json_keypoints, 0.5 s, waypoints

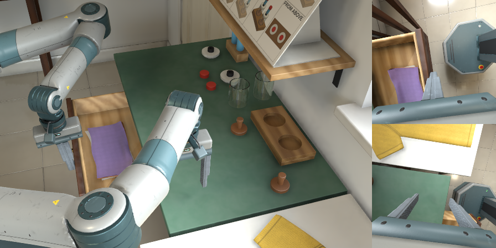R 623 -223 874, 0 0 -100, -100 1 0, 100. L 344 46 759, 10 0 -99, -99 0 -10, 0. Base. Camera 410 -916 1720, 23 72 -66, 96 -29 1
{"right": {"points": [623.2, -223.1, 994.0, 683.2, -223.7, 874.0, 563.1, -222.9, 874.0]}, "left": {"points": [332.2, 46.9, 878.2, 334.4, 46.4, 757.8, 354.3, 46.3, 759.8]}, "base": [0.0, 0.0, 0.000]}

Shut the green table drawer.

{"right": {"points": [623.3, -222.9, 993.8, 683.4, -223.5, 873.8, 563.4, -222.8, 873.7]}, "left": {"points": [376.5, 46.6, 863.8, 406.9, 45.9, 747.3, 425.8, 45.8, 754.0]}, "base": [0.1, 0.2, 0.000]}
